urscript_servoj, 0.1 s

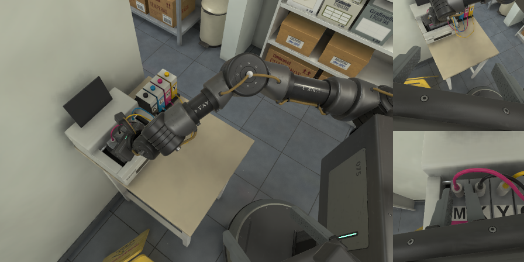R joints 104 -6 -123 61 -57 -18 -10, 770 -55 138, 72 -13 -68, -17 -98 0, 20. L joints 138 50 -59 137 -72 28 -31, 348 149 489, 53 -59 -61, -81 -57 -14, 110. Torso joints 659. Camera 446 241 902, 10 -47 -88, -96 -27 4
servoj([1.8128, -0.0978, -2.1411, 1.0669, -1.0005, -0.3196, -0.1821]) # right
rq_move(210) # right
servoj([2.4140, 0.8716, -1.0241, 2.3921, -1.2541, 0.4896, -0.5488]) # left
rq_move(0) # left
set_torso([0.659])

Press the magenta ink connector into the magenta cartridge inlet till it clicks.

servoj([1.8707, -0.0783, -2.0986, 1.1811, -1.0737, -0.3388, -0.1107]) # right
servoj([2.4154, 0.8720, -1.0230, 2.3937, -1.2537, 0.4908, -0.5465]) # left
